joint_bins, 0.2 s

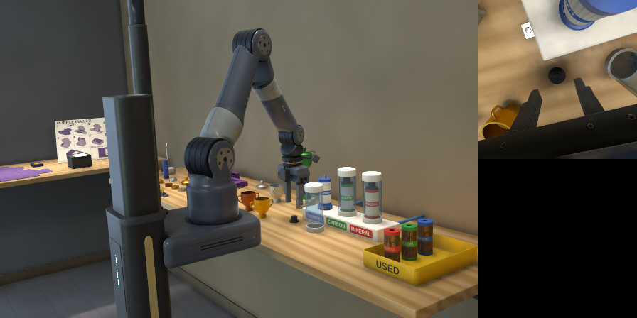R joints -16 38 105 0 36 15, 427 109 75, 1 0 -100, 2 -100 0, 51. Torso joints 526. Base. Camera -582 -1233 503, 51 85 -16, 85 -52 -5

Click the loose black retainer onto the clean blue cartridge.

128 133 128 128 123 128 117 128 128 128 128
